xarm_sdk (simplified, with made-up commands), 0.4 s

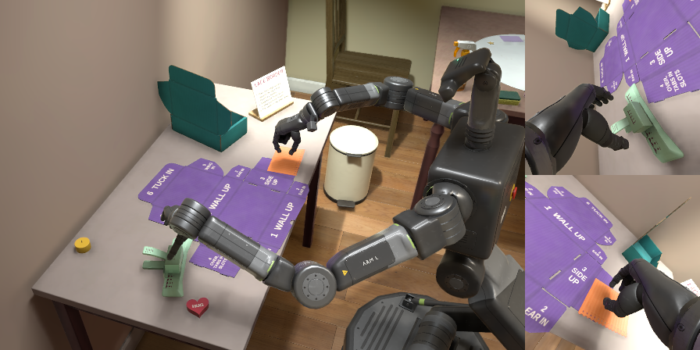R 598 -10 882, 3 1 -100, 95 31 3, 13, tips 15 27 124, 15 66 125, 6 44 74, -10 40 66, -22 39 60. L 621 512 909, 36 22 -91, -53 85 0, 85, tips 15 3 125, 21 -97 126, 4 -97 125, -12 -98 122, -27 -95 107. Base. Camera -31 1140 1861, 41 -65 -64, -84 -54 2
right.set_servo_cartesian([597.5, -9.7, 882.0, 178.3, 0.1, 108.2])
right.set_gripper_position(111)
right.move_thumb(14.7, 27.3, 124.0)
right.move_index(15.4, 65.9, 125.3)
right.move_middle(6.1, 43.9, 74.3)
right.move_ring(-10.0, 40.3, 66.0)
right.move_little(-21.6, 39.1, 59.5)
left.set_servo_cartesian([621.4, 511.6, 908.5, -179.9, 24.9, -148.1])
left.set_gripper_position(756)
left.move_thumb(15.3, 3.4, 124.6)
left.move_index(21.0, -97.1, 125.8)
left.move_middle(4.1, -96.9, 125.2)
left.move_ring(-12.4, -98.2, 121.6)
left.move_little(-27.2, -94.5, 107.1)
base.move(0.0, 0.0, 0.0)

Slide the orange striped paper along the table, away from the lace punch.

right.set_servo_cartesian([597.9, -11.0, 881.7, 178.4, 0.0, 108.2])
right.set_gripper_position(112)
right.move_index(15.2, 66.4, 125.4)
right.move_middle(6.0, 44.4, 74.2)
right.move_ring(-10.1, 41.0, 66.0)
right.move_little(-21.8, 39.1, 59.6)
left.set_servo_cartesian([621.4, 510.5, 909.1, -179.9, 25.0, -148.0])
left.set_gripper_position(754)
left.move_thumb(15.4, 3.6, 124.9)
left.move_index(20.9, -97.3, 125.7)
left.move_ring(-12.4, -97.7, 121.6)
left.move_little(-28.0, -97.8, 105.3)
base.move(-0.4, 2.8, -0.4)
